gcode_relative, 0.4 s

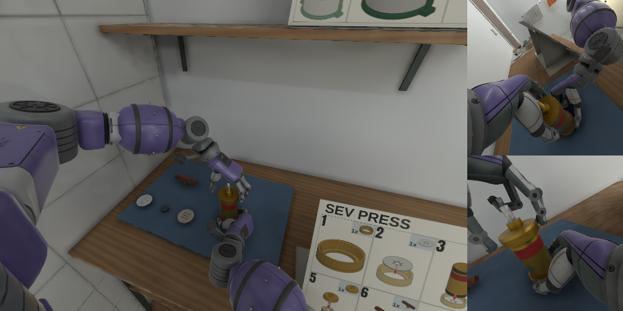R 439 272 27, 39 73 -56, 88 -47 0, 40, tips 15 10 124, 15 84 126, 7 45 62, -10 43 55. L 442 280 126, -1 1 -100, -26 97 1, 74, tips 15 -2 124, 24 -91 125, 6 -91 125, -10 -40 65. Base. Camera 107 47 573, 68 43 -59, 54 -84 0

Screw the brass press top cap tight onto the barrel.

T1 G91 G1 X0.0 Y0.0 Z0.0 A0.0 B0.0 C0.0 S24.4
T2 G91 G1 X-0.8 Y0.2 Z-0.4 A0.1 B0.0 C31.4 S74.5
